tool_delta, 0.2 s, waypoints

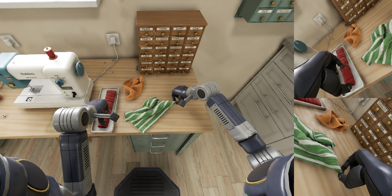R 166 620 406, 0 100 0, -56 0 83, 0, tips 16 41 122, 17 54 123, 7 45 63, -10 43 56, -22 42 51. L -186 527 266, 0 100 0, 0 0 -100, 28, tips 15 -17 125, 15 -76 126, 6 -43 74, -10 -41 66, -22 -39 59. Base. Head 0 55. Camera 904, 0 82 57, 100 0 0

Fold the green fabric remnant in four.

R494491501501499502500t501509496i501491496m500500500r500500500l500500500 L525496507500500500499t500500500i500501500m500500500r500500500l500500500 B500500500
